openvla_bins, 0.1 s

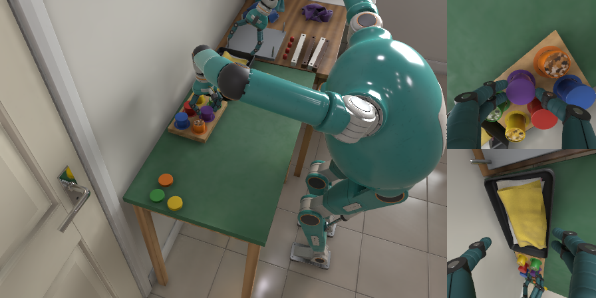R 79 -439 1525, -49 68 54, 82 58 1, 100, tips 0 -59 146, 12 58 147, -12 57 147. L -64 -149 1367, 1 65 76, -90 33 -28, 43, tips 0 30 145, 12 -30 147, -12 -30 146. Base. Camera 1009, 1 -65 -76

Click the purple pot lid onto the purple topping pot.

128 128 128 128 128 128 202 128 128 128 128 128 128 128 128 128 128 128 127 128 128 128 99 128 129 128 128 126 128 128 126 128 128 128 128
